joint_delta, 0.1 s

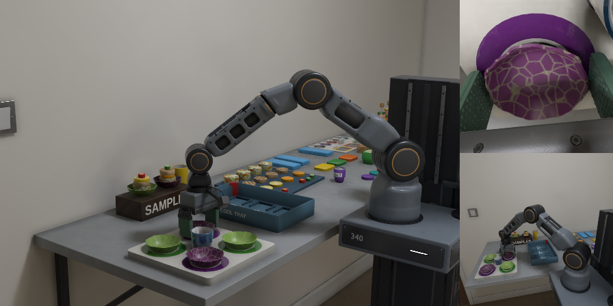R joints 45 47 81 1 52 44, 442 -382 39, 1 1 -100, 100 0 1, 94. Torso joints 511. Base. Camera 1623 631 609, -77 -59 -23, -61 79 1

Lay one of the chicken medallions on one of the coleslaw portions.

R500495500500505500500 B500500500
